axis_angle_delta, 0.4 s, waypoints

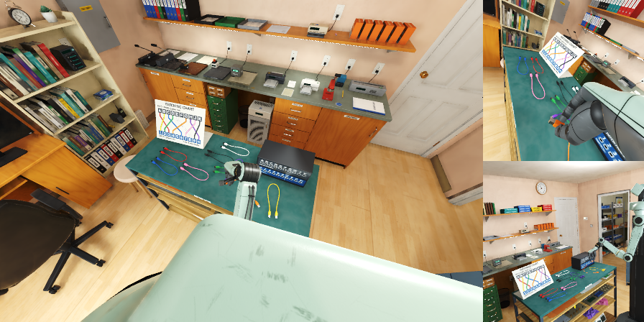R 230 -465 1085, 14 10 -99, 54 -84 0, 0, tips 20 44 149, 21 69 150, 8 54 76, -14 51 68. Base. Head -74 52. Camera 51 -73 1796, 17 -59 -79, -96 -28 0

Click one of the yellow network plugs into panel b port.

position: 5.6 0.1 0.5; rotation: 0.00 0.00 -1.00 15.2; thumb: 0.2 1.4 -0.4; index: 0.2 -1.4 -0.5; middle: 0.0 0.0 0.0; ring: 0.0 -0.1 0.0
head: 0.1 0.0
